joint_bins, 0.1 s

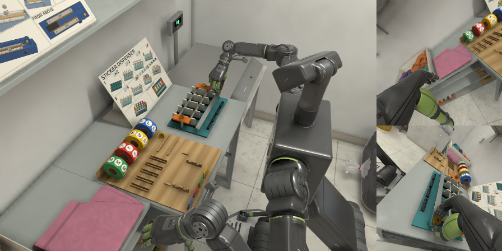R joints 97 83 -106 73 131 -79 -91, 394 -502 849, 1 0 -100, 29 96 0, 23, tips 15 28 124, 24 66 125, 6 65 125, -10 40 66, -21 39 59. L joints 140 107 -100 125 -91 95 -161, 310 438 1020, -1 0 -100, -100 0 1, 96, tips 15 12 123, 21 -106 124, 4 -106 125, -13 -107 122, -28 -104 102. Torso joints 327. Base. Camera 147 783 1792, 23 -70 -68, -95 -31 0

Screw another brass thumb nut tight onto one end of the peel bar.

127 125 128 124 129 123 120 63 128 130 128 128 125 128 128 127 128 128 128 128 128 128 128 128 128 128 128 128 128 128 255 128 128 128 128 128 128 128 128 128 128 128 128 128 128 128 128 128 128 128
